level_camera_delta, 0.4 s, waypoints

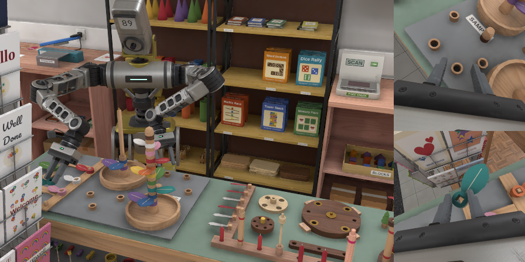R -512 821 1374, -40 68 -61, -84 0 55, 31. L -123 875 1579, 26 69 -67, -93 -1 -36, 48. Base. Camera 1800, 0 42 91, 100 0 0

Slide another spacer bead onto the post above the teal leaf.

R523459522500447500471 L500500500 B500500500
